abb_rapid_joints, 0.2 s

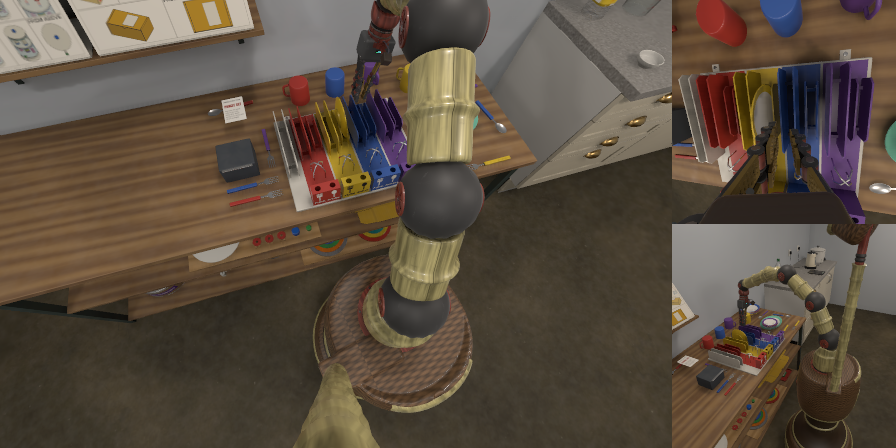R joints 25 31 19 67 13 68 -21, 674 -237 180, 2 22 -98, -17 -96 -22, 18. Torso joints 129. Base. Camera 31 163 837, 36 -17 -92, -44 -90 0
MoveAbsJ [25.1,30.9,18.8,67.3,12.9,67.6,-20.5], vmax, fine, tool0;
g_MoveTo 18.0;
Set_torso [129.2];
Set_base [0.0,0.0,0.0];

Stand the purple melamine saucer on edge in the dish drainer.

MoveAbsJ [26.1,30.2,19.8,68.5,3.3,63.9,-17.6], vmax, fine, tool0;
